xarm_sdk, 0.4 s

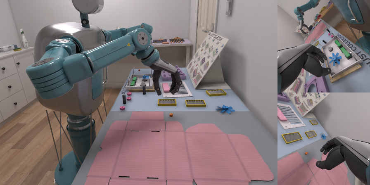R 521 -296 137, -1 0 -100, 94 33 -1, 35, tips 15 22 125, 24 72 125, 6 72 125. L 405 242 117, 3 -3 -100, -12 99 -3, 30, tips 15 -24 124, 23 -70 125, 6 -69 125. Base. Camera 513 -970 418, -13 91 -39, 99 11 -6
right.set_servo_cartesian([520.5, -295.9, 137.0, -179.6, -0.2, 109.4])
right.set_gripper_position(311)
right.move_thumb(14.8, 21.9, 124.6)
right.move_index(23.9, 71.9, 125.3)
right.move_middle(6.3, 72.2, 125.0)
left.set_servo_cartesian([405.2, 242.3, 117.1, -178.2, 1.7, -172.8])
left.set_gripper_position(266)
left.move_thumb(15.2, -24.3, 124.4)
left.move_index(23.5, -69.5, 125.2)
left.move_middle(6.3, -69.1, 125.2)
base.move(0.0, 0.0, 0.0)

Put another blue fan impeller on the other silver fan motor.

right.set_servo_cartesian([608.6, -259.5, 111.3, -179.9, 0.3, 99.3])
right.set_gripper_position(312)
right.move_thumb(14.6, 22.0, 124.6)
right.move_index(23.8, 71.9, 125.2)
right.move_middle(6.3, 72.0, 124.9)
left.set_servo_cartesian([425.6, 317.2, 157.3, -179.4, 0.2, -162.7])
left.set_gripper_position(270)
left.move_thumb(15.4, -23.9, 124.4)
left.move_index(23.5, -68.8, 125.5)
left.move_middle(6.3, -68.9, 124.8)
base.move(0.0, -0.1, 0.0)
